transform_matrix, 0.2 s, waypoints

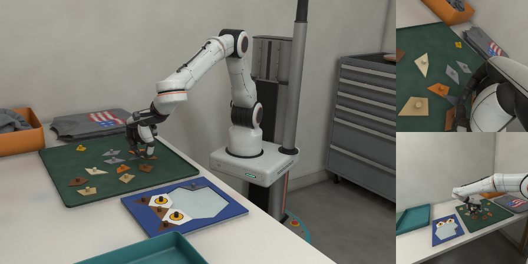R 619 -85 53, -2 -6 -100, -19 -98 7, 0, tips 24 51 154, 26 80 157, 9 63 91, -15 60 81, -31 59 74. Base. Camera 1448 772 575, -75 -56 -35, -60 80 1
matrix: 0.981 -0.191 -0.023 0.619 -0.192 -0.979 -0.064 -0.085 -0.010 0.068 -0.998 0.053; gripper: 0.000; thumb: 0.024 0.051 0.154; index: 0.026 0.080 0.157; middle: 0.009 0.063 0.091; ring: -0.015 0.060 0.081; little: -0.031 0.059 0.074
base: 0.000 0.000 0.000

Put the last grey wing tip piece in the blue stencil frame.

matrix: 0.995 -0.097 -0.008 0.645 -0.097 -0.994 -0.053 -0.027 -0.002 0.053 -0.999 0.053; thumb: 0.025 0.054 0.153; index: 0.026 0.076 0.155; middle: 0.009 0.062 0.092; little: -0.030 0.058 0.075
